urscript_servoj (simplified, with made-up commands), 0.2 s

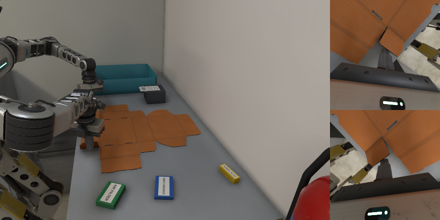R joints 84 41 -100 118 82 -70 13, 364 -98 53, 0 17 -99, 90 -43 -7, 0. L joints 75 70 -89 119 85 -73 -17, 365 257 52, 1 -17 -99, -91 -42 7, 0. Torso joints 387. Base. Camera 439 -877 562, 24 87 -43, 97 -25 3
right: servoj([1.4688, 0.7238, -1.7482, 2.0537, 1.4251, -1.2276, 0.2280])
right: rq_move(255)
left: servoj([1.3007, 1.2257, -1.5603, 2.0714, 1.4835, -1.2685, -0.2981])
left: rq_move(255)
set_torso([0.387])
set_base([0.000, 0.000, 0.0000])

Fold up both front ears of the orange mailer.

right: servoj([1.4538, 0.7358, -1.7173, 2.0673, 1.4480, -1.1410, 0.1021])
left: servoj([1.2851, 1.2352, -1.5315, 2.0758, 1.5714, -1.2001, -0.4474])
